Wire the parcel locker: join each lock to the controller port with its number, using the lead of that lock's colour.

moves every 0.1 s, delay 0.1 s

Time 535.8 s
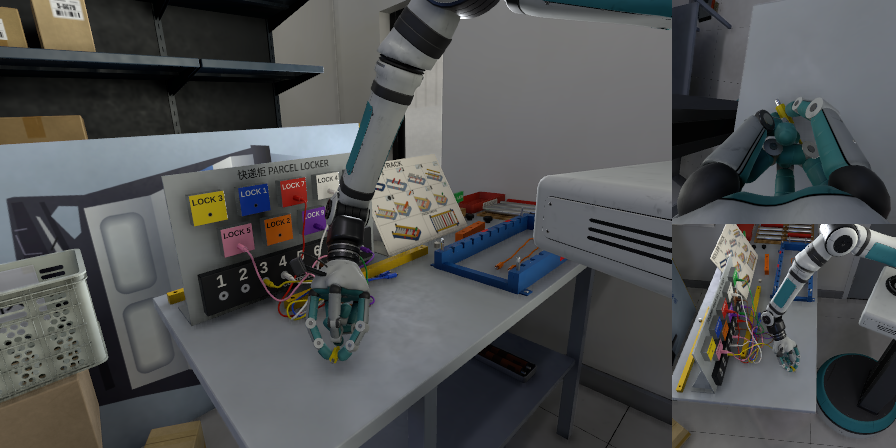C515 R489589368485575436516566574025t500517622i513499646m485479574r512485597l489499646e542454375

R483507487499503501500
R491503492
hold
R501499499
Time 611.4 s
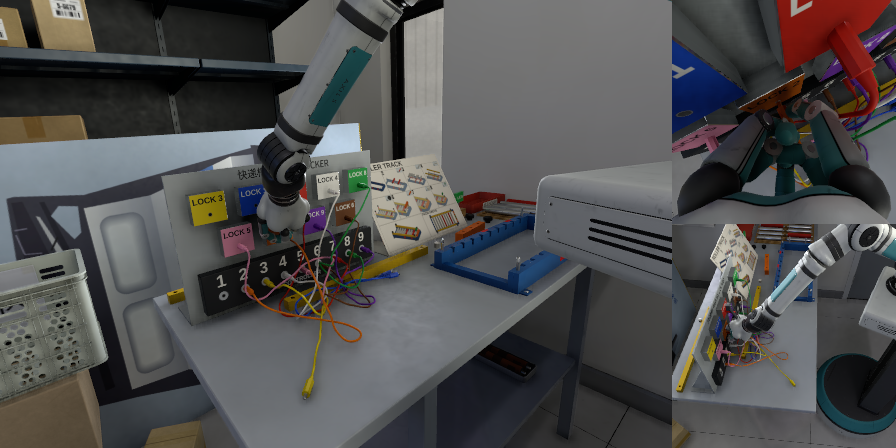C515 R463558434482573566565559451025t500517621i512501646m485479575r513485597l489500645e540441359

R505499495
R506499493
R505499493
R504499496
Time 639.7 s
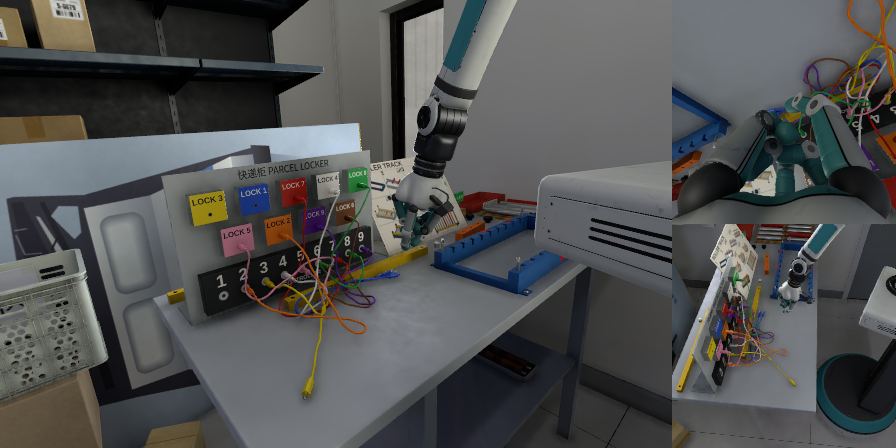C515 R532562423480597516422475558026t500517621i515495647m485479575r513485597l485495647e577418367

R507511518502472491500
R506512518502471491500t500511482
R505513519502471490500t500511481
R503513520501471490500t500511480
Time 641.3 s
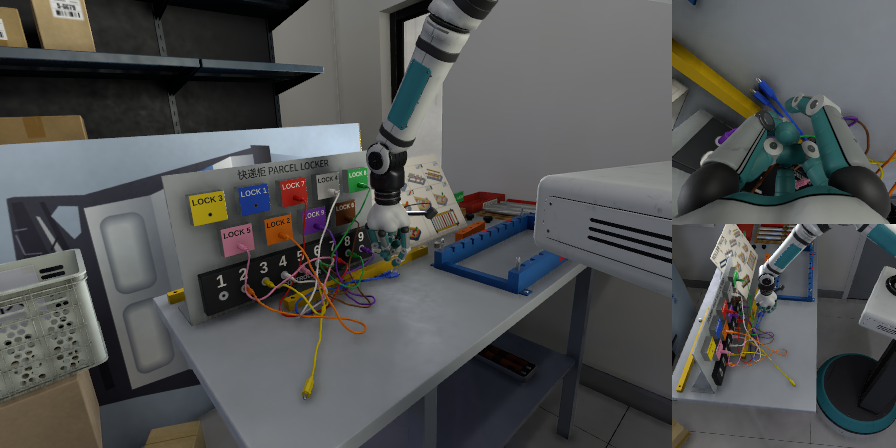C515 R524580446502599512412507454025t500517622i515495647m485479575r513485597l485495647e563441385

R500525509t500511481
R500529508t500511480
R501523504
R502512500t500511483
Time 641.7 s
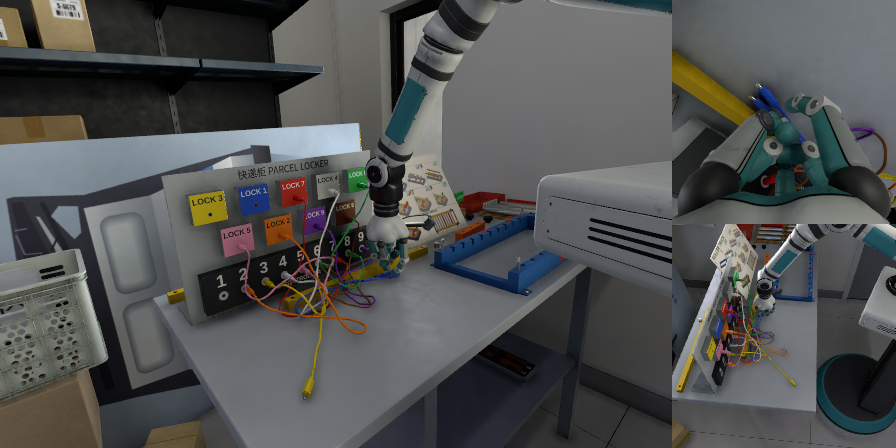C515 R524590450502599512412507454026t500517621i515495647m485479575r513485597l485495647e561449389

hold
Rl499500500
Rt500511482l499499500
Rt500511481
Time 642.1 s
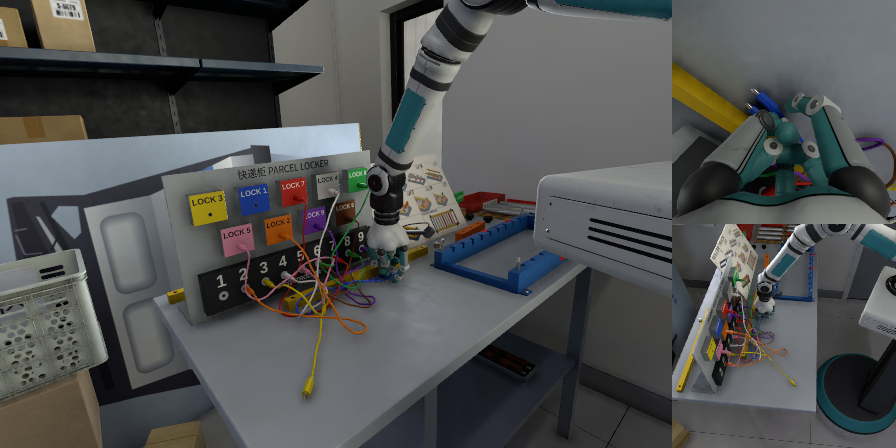C515 R524593450502599512411507454025t500517622i515495647m485479575r513485597l485495647e560451390

Rt500511480
Ri487504495l512504496
Rt500511483i486505494l513504495
Ri486505493l513504494
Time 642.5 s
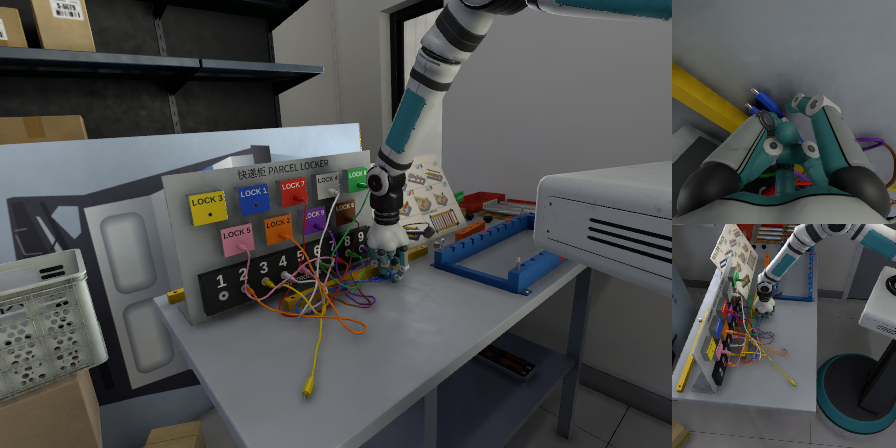C515 R524593450502599512412507454026t500517621i513496646m485479575r513485597l486496646e560451390

Ri491503495l513504493
Ri485504490l515503491
Rt500511481i485503490
Rt500511480l513502491
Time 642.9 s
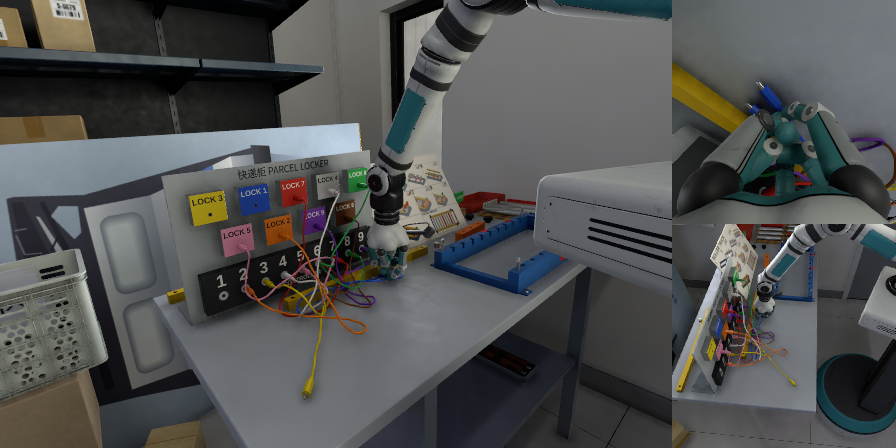C515 R524593450502599512412507454025t500517622i506500643m485479575r513485597l494500644e560451390

hold
Rt500511483
hold
hold
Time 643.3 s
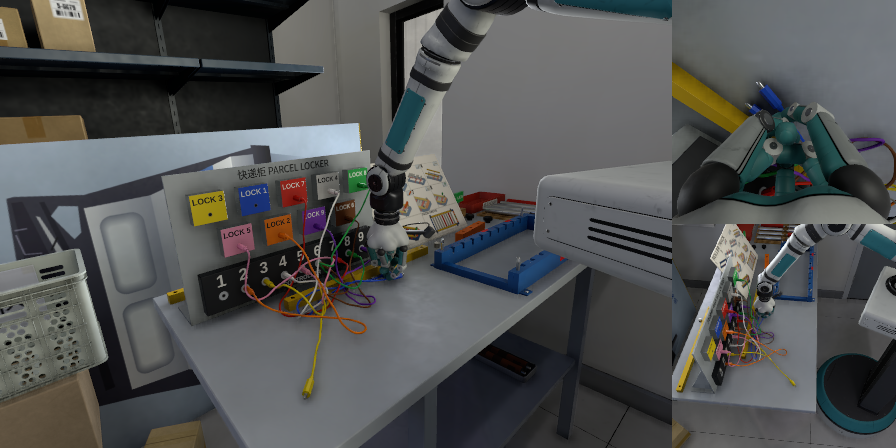C515 R524593450502599512412507454026t500517621i505501643m485479575r513485597l494501643e560451390

R501501500t500511482
R502503500t500511481
R506502501t500511480
R512500502i487501491
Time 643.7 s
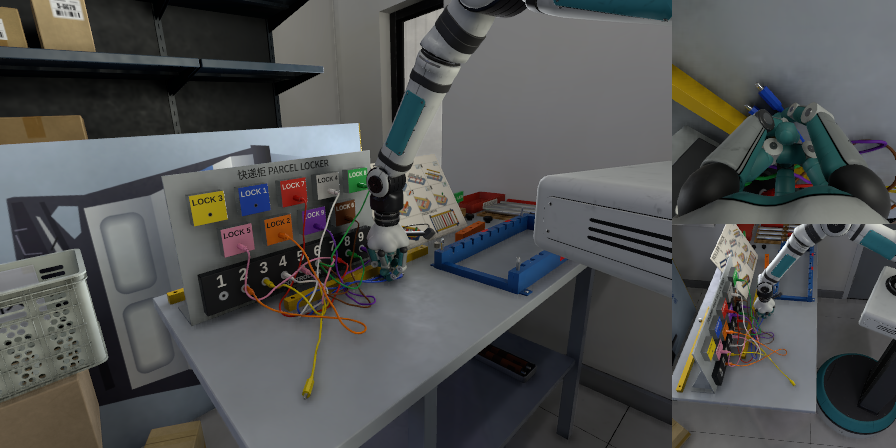C515 R524594450502599512412507454025t500517621i504502642m485479575r513485597l494501643e560452390

R517500503500501499500t500511483
R520500503500504498500
R522499502500506496500
R523499500500507495500t500511482
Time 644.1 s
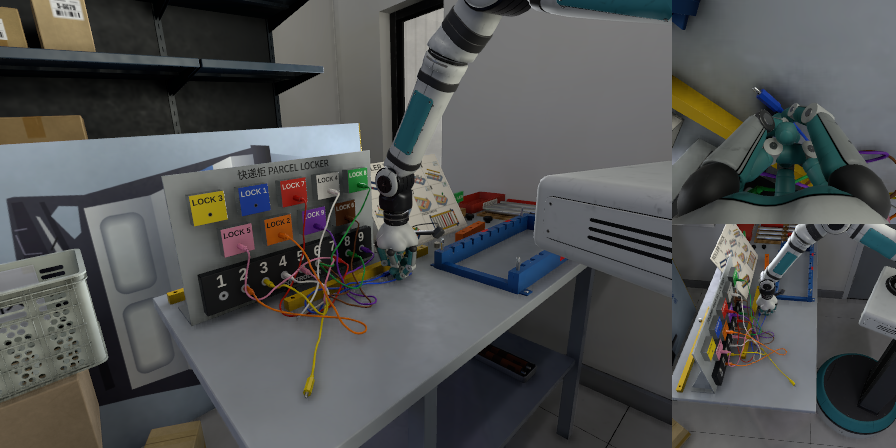C515 R533594452505599512410510459025t500517622i504502642m485479575r513485597l494501643e563451392

R523499498499508495500t500511481
R523499496499509495500t500511480
R522499494500509495500
R521499491500508495500t500511483
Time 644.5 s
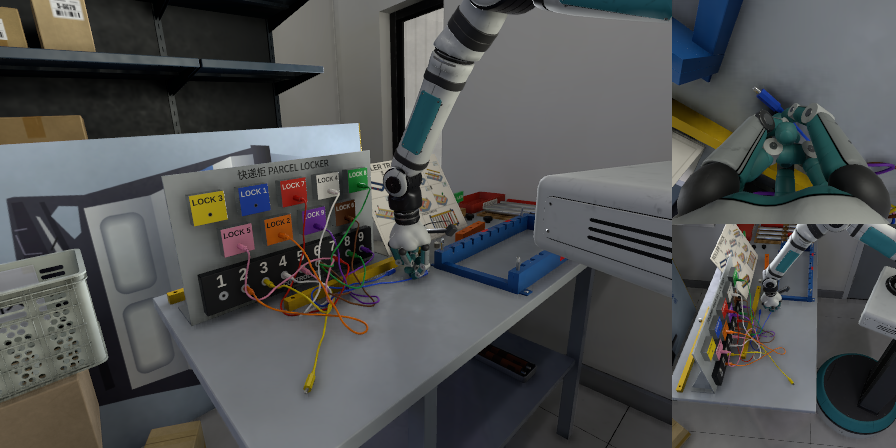C515 R542594451513599510406516469026t500517621i504502642m485479575r513485597l494501643e565450393

R520499488499508494500
R518499486499508494500
R517500485499508495500t500511482
R516500484499508495500t500511481
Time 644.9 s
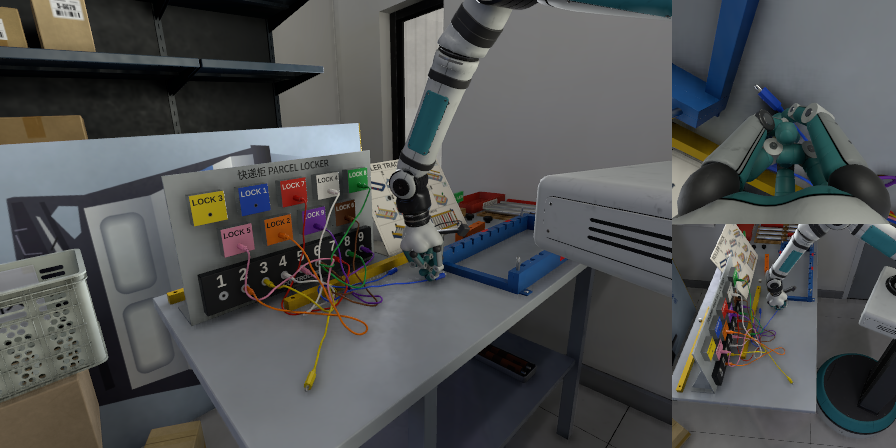C515 R550594446522597507405523481025t500517622i504502642m485479575r513485597l494501643e566449392

R515499482500508495500t500511480
R513499481500508495500
R512499480499508495500t500511483
R511500480499508495500
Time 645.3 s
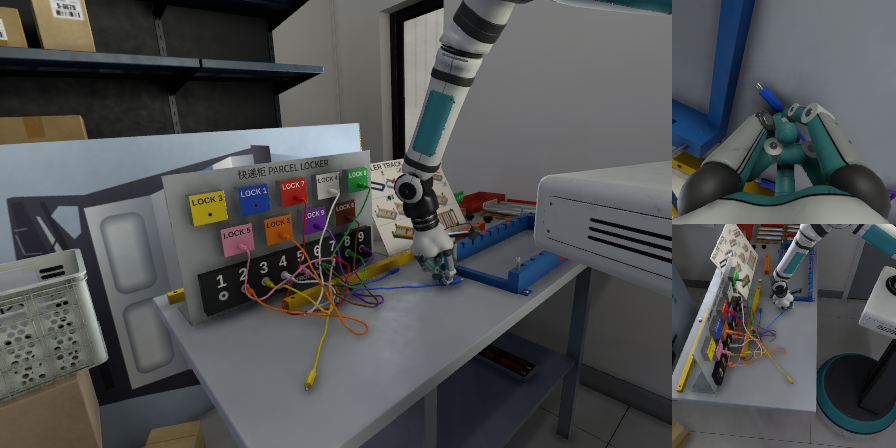C515 R556594439530595504405531492026t500517621i504502642m485479575r513485597l494501643e566447391

R510500480499508495500
R508499481499507495500t500511482
R506499484499504497500t500511481
R505499489500502499500t500511480
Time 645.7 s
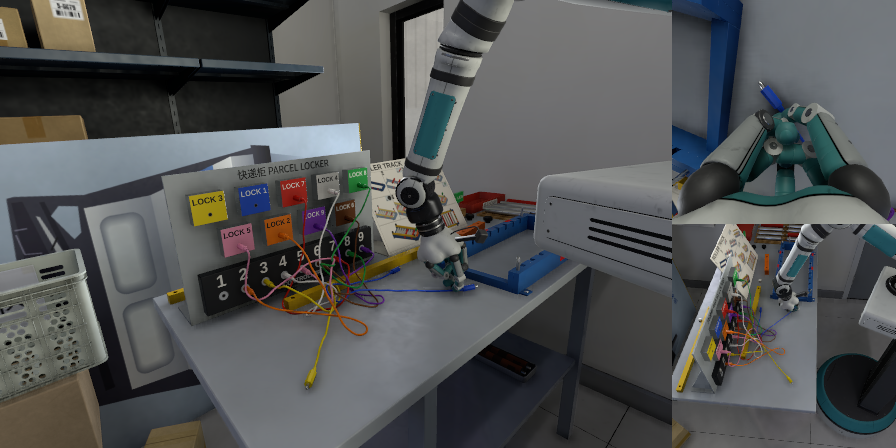C515 R560594430537593499407537502025t500516622i504502642m485479575r513485597l494501643e564446390

R504499494
Rt500511483
hold
hold
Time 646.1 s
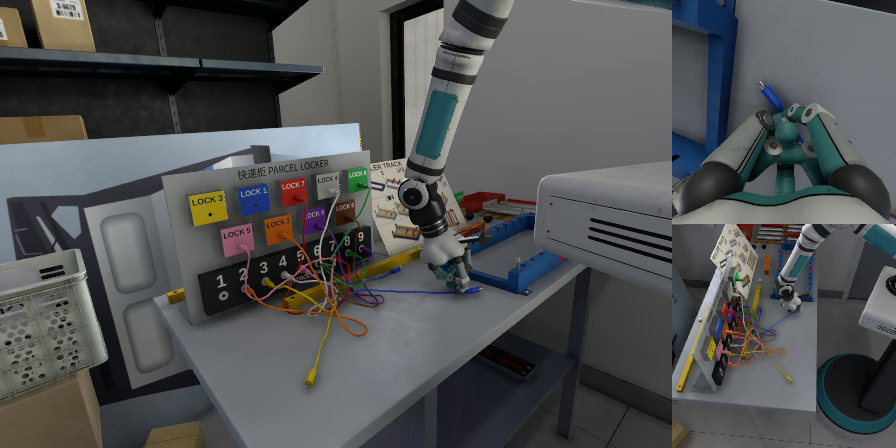C515 R561594428538593499407538503026t500517621i504502642m485479575r513485597l494501643e564445389

R501500499t500511482
Rt500511481
Rt500511480
hold
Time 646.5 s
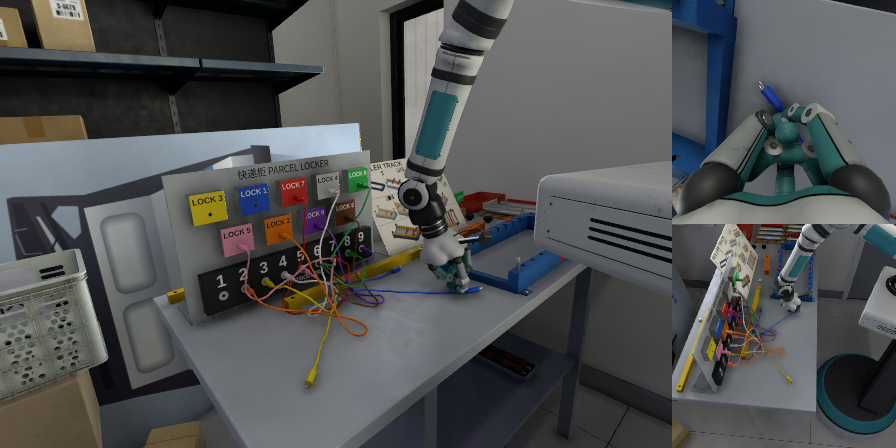C515 R561594428538593499407538503026t500517621i504502642m485479575r513485597l494501643e564446389

Rt500508487i506494502l496495501
Rt500511483i510493504l493494503
Ri510493504l492495503
Ri511494505
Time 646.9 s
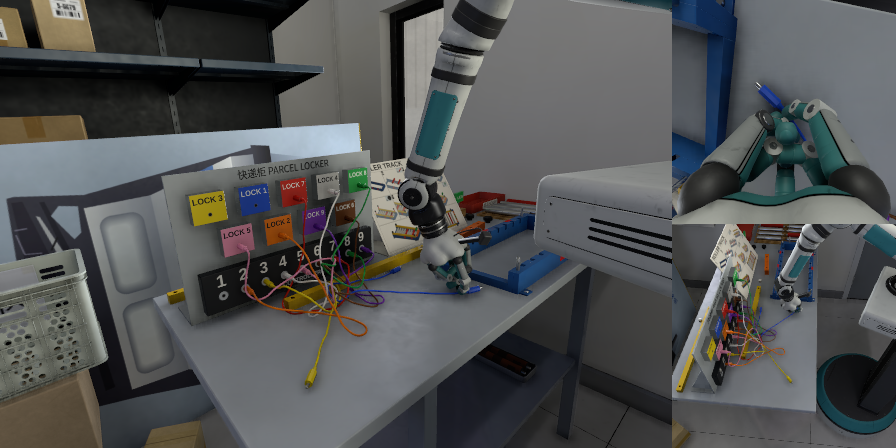C515 R561594428538593499407538503025t500517622i509499644m485479575r513485597l490497645e564446389

Rt500511481i510494504
Rt500511480i504498502
Ri500501500
Rt500511483i497503499
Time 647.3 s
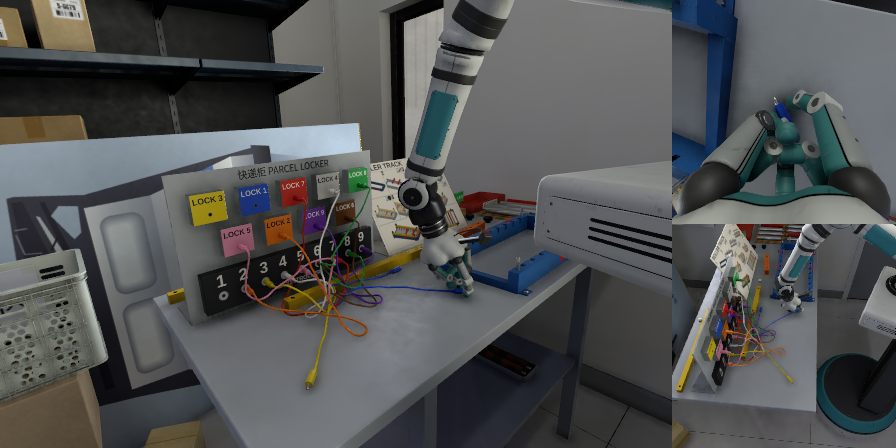C515 R561594428538593499407538503026t500517620i518493648m485479575r513485597l485495646e564446389

Ri495505498
Ri494505497
Ri494504497
Rt500511481i498501499
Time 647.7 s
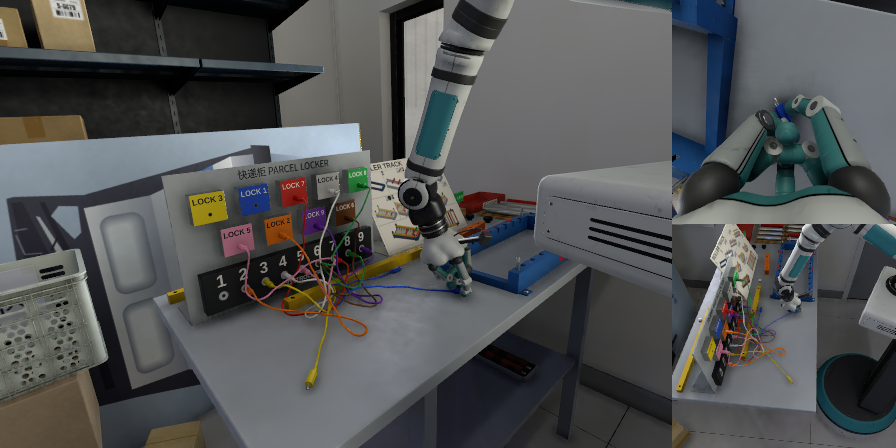C515 R561594428538593499407538503025t500517622i513498645m485479575r513485597l485495646e564446389

Rt500511480i502498501
Ri505495502l499499500
R500499500499502493500t500511483i504496502l498499501
R499499500498505485500i502498501l499499500
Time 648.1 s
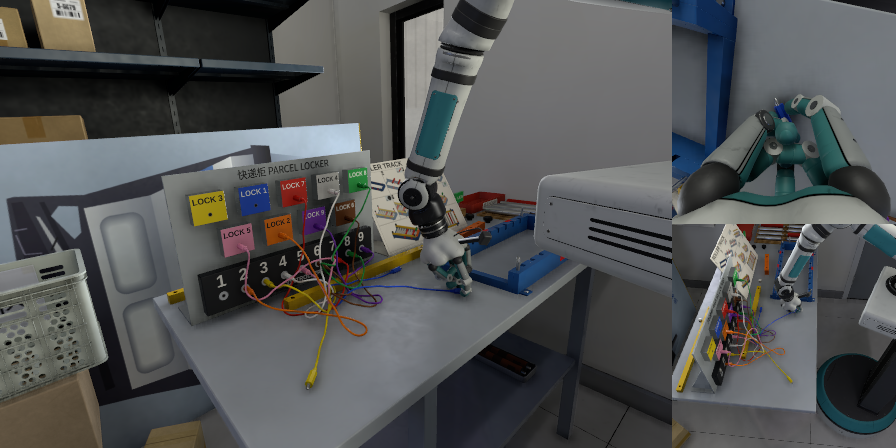C515 R562594428539592498408539504026t500517621i514495646m485479575r513485597l485495646e564446389

R497500500497506481500
R497501501497506479500t500511482i500501500l501500500
R498501501497506479500t500511481
R499501500497506480500t500511480
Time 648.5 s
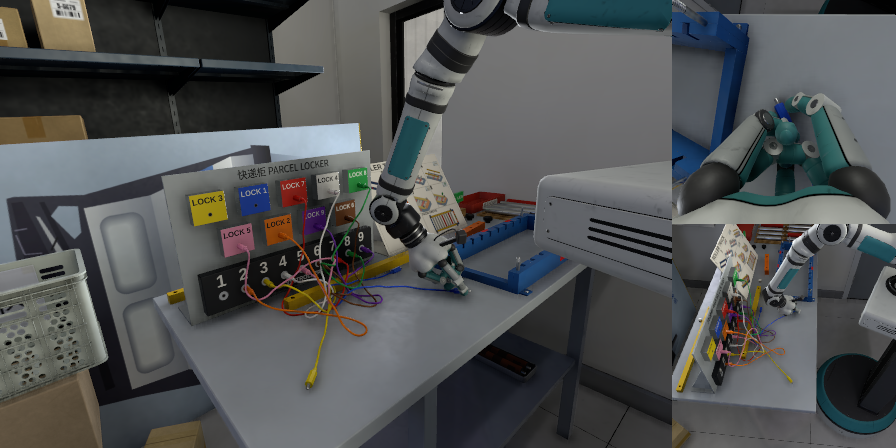C515 R561594429564576491424564509025t500516622i516495647m485479575r513485597l484494647e556458391

R500501499498504487500
R501503499t500511483
hold
hold
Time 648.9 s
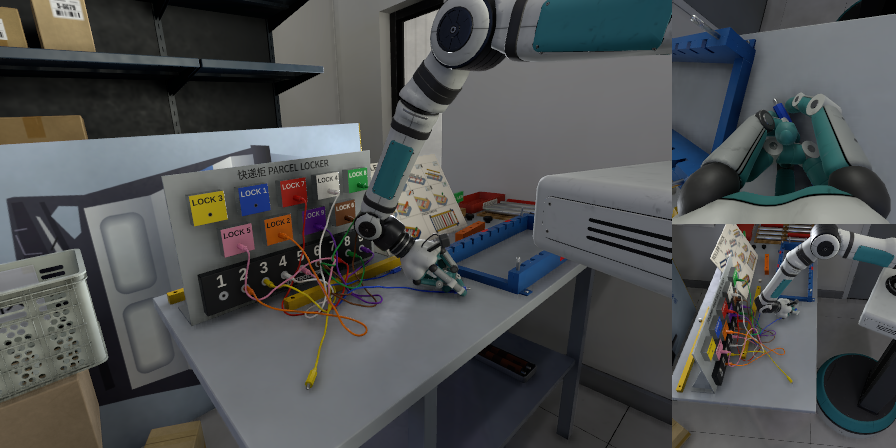C515 R560595429574566486436576512026t500517621i516495647m485479575r513485597l485495647e551470392

R502500499500500500500t500511482
Rt500511481
Rt500511480
hold
R501500499t500511483
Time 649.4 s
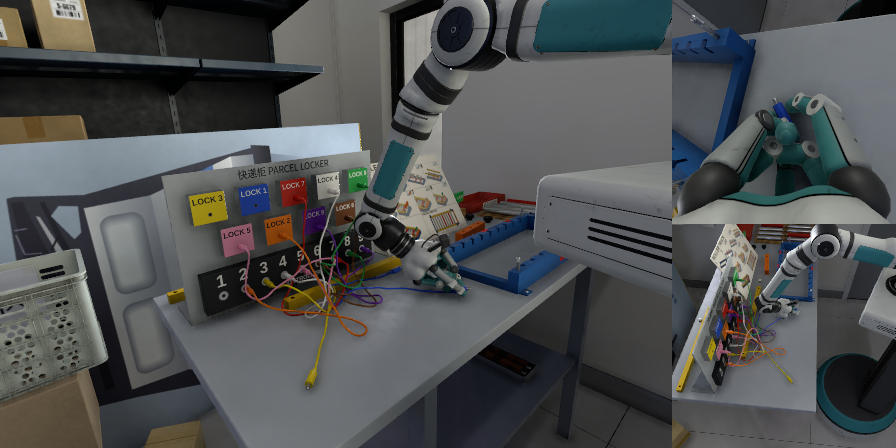C515 R561595429574566486436576512026t500517620i516495647m485479575r513485597l485495647e551470392

hold
hold
Rt500511482i492502499l508503499
Rt500511481i486504494l514505493
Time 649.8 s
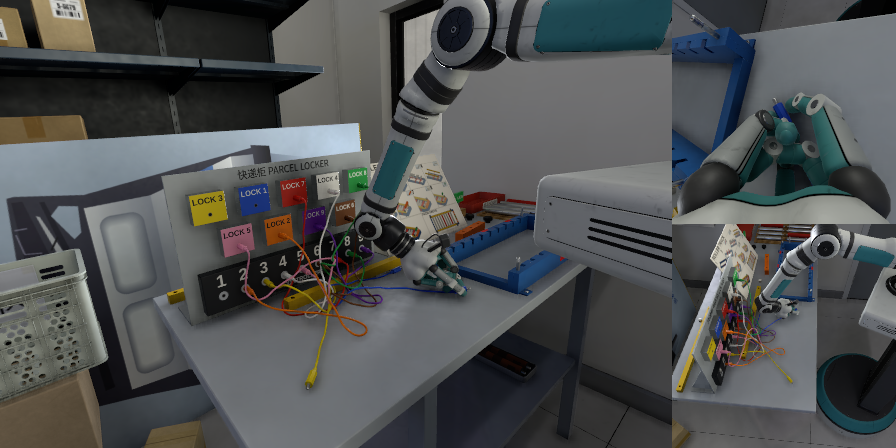C515 R560595429574566486435575512026t500517621i515495647m485479575r513485597l485495647e551470392

Rt500511480i486504493l515505492
Ri483505489l517506489
Rt500511483l517505489
hold
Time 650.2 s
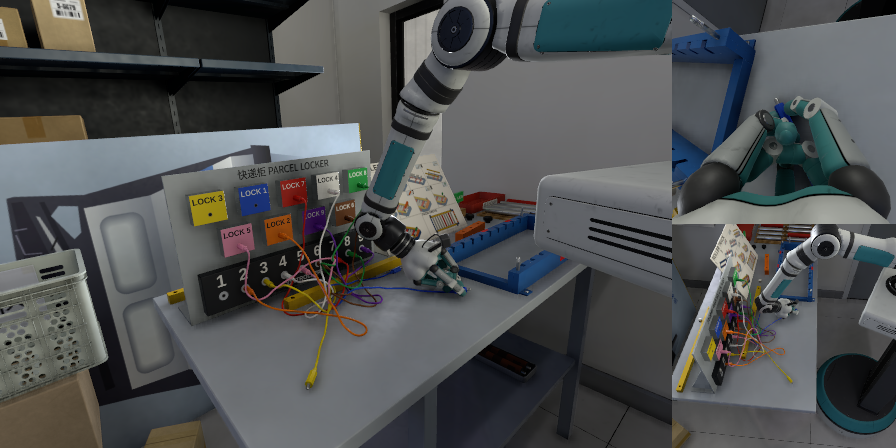C515 R561595429574566486436576512026t500517620i512498646m485479575r513485597l488497646e551470392

Rl517504489
Rt500511482
Rt500511481
hold
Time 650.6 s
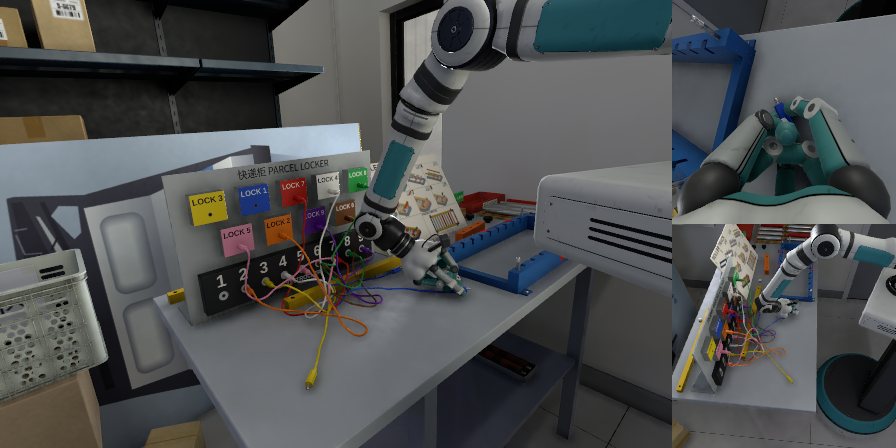C515 R561595429574566486436576512026t500517621i512498646m485479574r513485597l488497646e551470392

hold
hold
hold
hold
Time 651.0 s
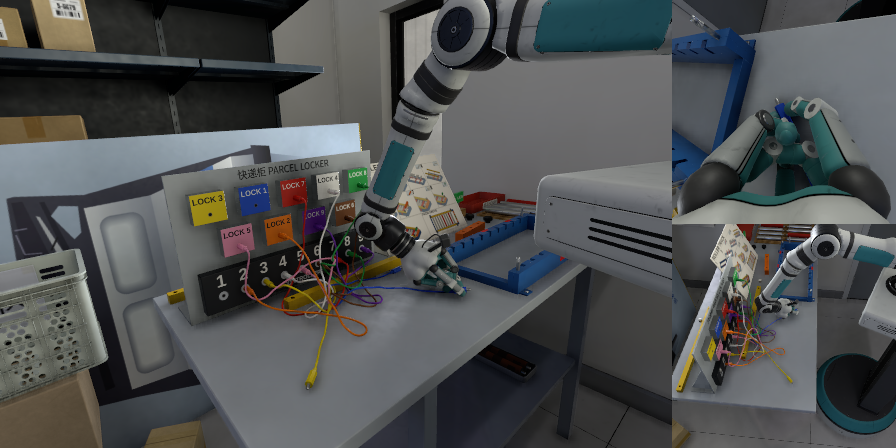C515 R561595429574566486436576512026t500517620i512498646m485479575r513485597l489497646e551470392

R500488499
R498475497501501500500
R494464492503504503500
R491458486505507507500
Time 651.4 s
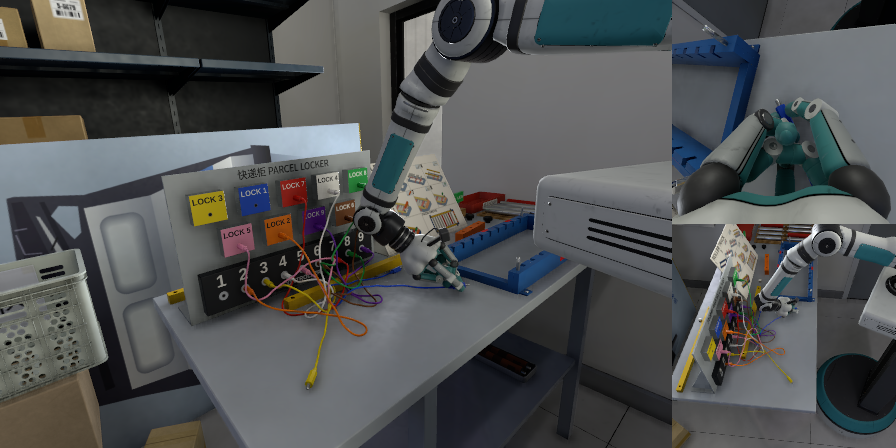C515 R560590428574566486436575513025t500516621i512500646m485479575r513485597l489499646e552466391

R489457480507511509500
R488461475508514510500
R486464472508516511500
R484466469508518512500
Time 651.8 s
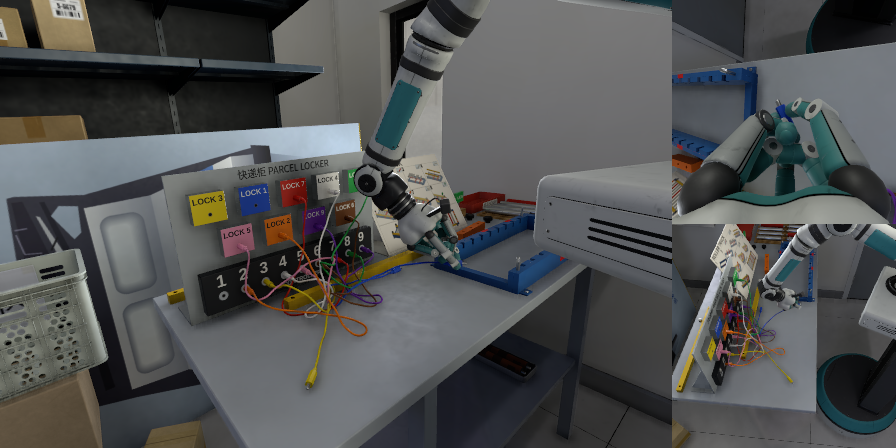C515 R555572420563576483430564530026t500517621i512500646m485479575r513485597l489499646e557444383

R481469468508519512500
R478472468507520512500
R475476468507519512500
R474478468506517512500
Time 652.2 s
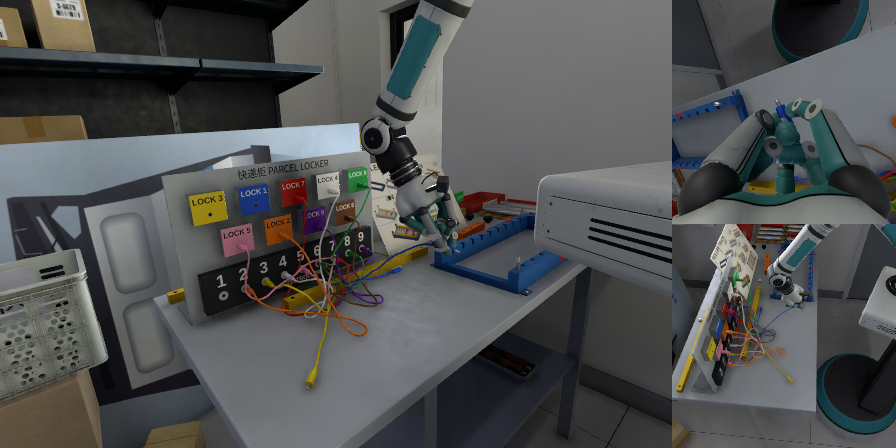C515 R546559405542588478431546556026t500517620i512500646m485479575r513485597l489499646e565426370

R471481468505515511500
R469484468504512510500
R466488469503508508500
R464491471501506507500
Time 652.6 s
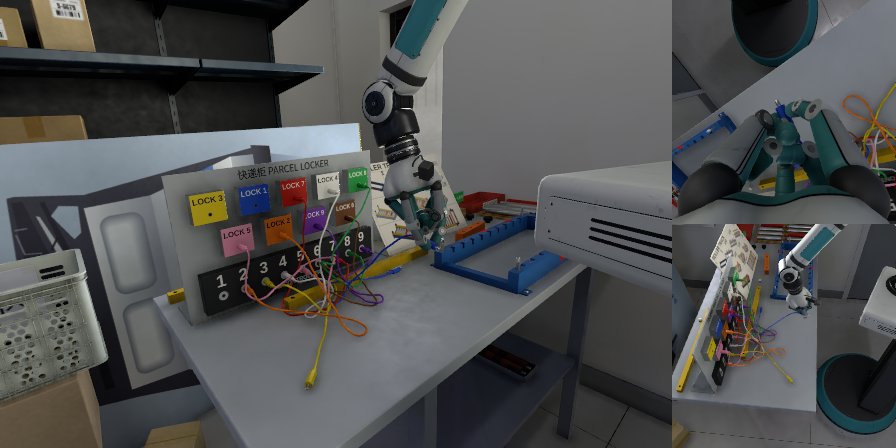C515 R533551391522595479440530574026t500517621i512500646m485479575r513485597l489499646e570416358

R462494473500509505500
R461498476498514504500
R460503481497520503500
R461507484495524502500
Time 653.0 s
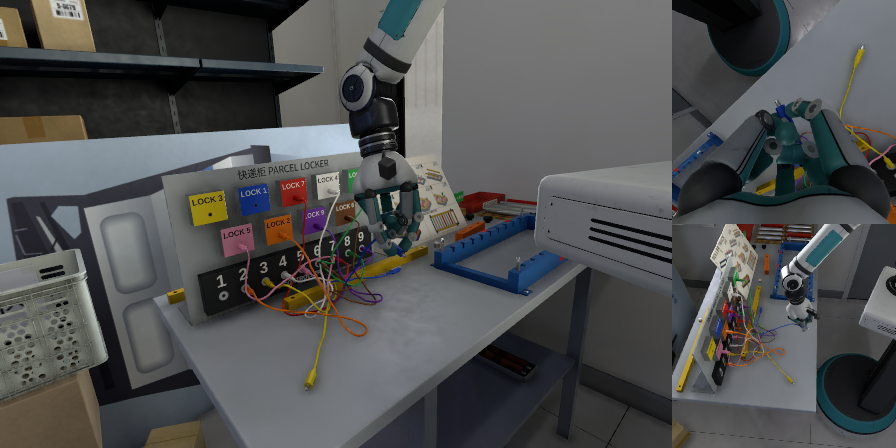C515 R516549378511597477449526582026t500517620i512500646m485479575r513485597l489499646e567415352

R463510488494525501500
R465512491494526500500
R467513493493526500500
R467515494493526500500
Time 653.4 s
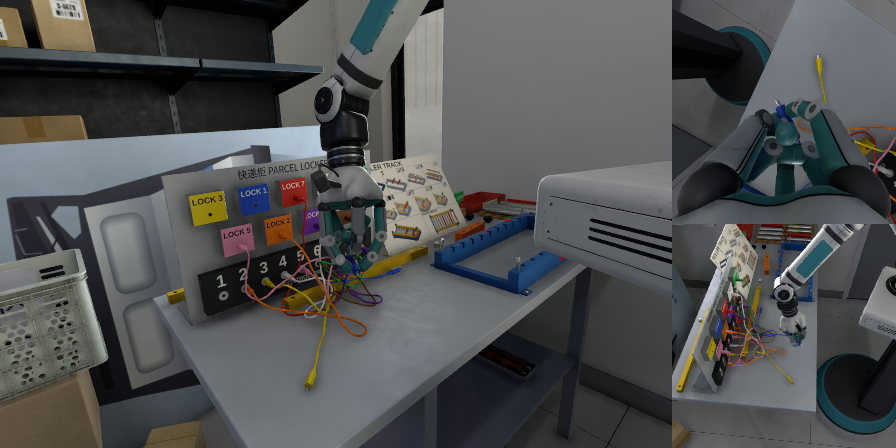C515 R499553372501595467483532593025t500516622i512500646m485479575r513485597l489499646e559421354

R465517496493526499500
R462518496492524498500
R460518497493521499500
R460519498494520500500
